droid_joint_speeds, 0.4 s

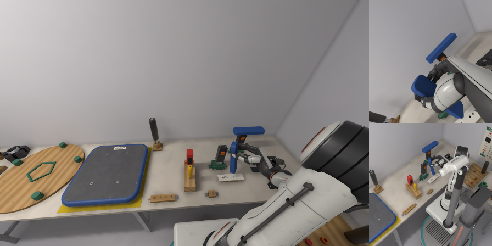R joints 62 17 138 72 81 -92, 483 -192 976, 58 77 -27, 77 -63 -12, 52, tips 21 29 176, 33 102 178, 9 102 178, -14 61 79, -31 60 72. Torso joints 486. Base. Camera 26 149 1566, 79 -5 -62, -7 -100 0

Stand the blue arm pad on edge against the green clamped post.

[-0.02, 0.53, -0.10, 0.15, 0.49, -0.73, 0.73, 0.000, 0.000, 0.000, 0.000, 0.000, 0.000, 0.000, 0.000, 0.000, 0.000, 0.000, 0.000, 0.000, 0.000, 0.000, 0.000, 0.000, 0.000, 0.000]
